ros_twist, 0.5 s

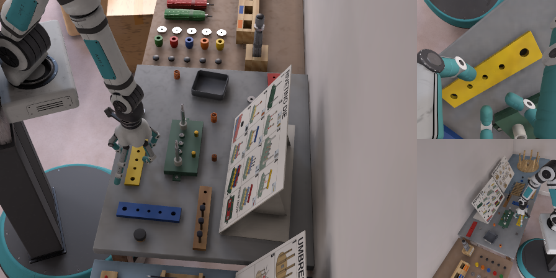R 290 -222 38, 0 0 -100, 92 -39 0, 53, tips 0 -34 135, 111 -36 131, 20 28 135, -20 28 135, -112 -37 129. Base. Camera 191 -1216 1346, 19 59 -79, 95 -31 0

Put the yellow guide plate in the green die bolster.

twist: {linear: {x: -0.001, y: -0.001, z: -0.004}, angular: {x: 0.00, y: 0.00, z: 0.00}}
gripper: {position: 0.054}
thumb: {thumb_x: 0.000, thumb_y: 0.000, thumb_z: 0.000}
index: {index_x: 0.000, index_y: 0.000, index_z: 0.000}
middle: {middle_x: 0.000, middle_y: 0.000, middle_z: 0.000}
ring: {ring_x: 0.000, ring_y: 0.000, ring_z: 0.000}
little: {little_x: 0.000, little_y: 0.000, little_z: 0.000}
cmd_vel: {linear: {x: 0.000, y: 0.000}, angular: {z: 0.000}}
